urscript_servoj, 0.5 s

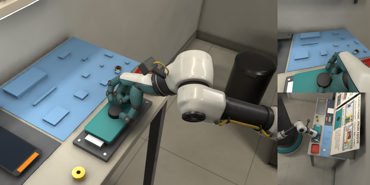R joints -6 26 121 5 -66 77, 464 -333 43, 44 36 -82, 64 -77 0, 28, tips 16 17 107, 16 77 108, 6 43 74, -10 40 66, -21 39 59. Torso joints 356. Base. Camera 352 128 548, 9 -72 -68, -98 -17 5
servoj([-0.1039, 0.4564, 2.1098, 0.0918, -1.1512, 1.3431])
rq_move(179)
set_thumb([0.016, 0.017, 0.107])
set_index([0.016, 0.077, 0.108])
set_middle([0.006, 0.043, 0.074])
set_ring([-0.010, 0.040, 0.066])
set_little([-0.021, 0.039, 0.059])
set_torso([0.356])
set_base([0.000, 0.000, 0.0000])

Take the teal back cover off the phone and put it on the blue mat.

servoj([-0.1104, 0.4406, 2.0898, 0.0790, -1.1242, 1.3359])
rq_move(198)
set_thumb([0.017, 0.022, 0.107])
set_index([0.017, 0.072, 0.108])
set_middle([0.006, 0.043, 0.073])
set_ring([-0.010, 0.040, 0.065])
set_base([0.000, 0.000, 0.0001])
